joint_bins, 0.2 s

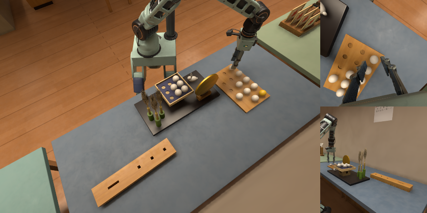R joints -46 39 45 97 -31 58 23, 136 499 77, 0 -1 -100, -98 19 0, 52. Torso joints 276. Base. Camera 793 139 772, -47 -8 -88, -2 100 -8

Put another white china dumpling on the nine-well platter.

128 128 128 128 128 127 128 96 128 128 128 128
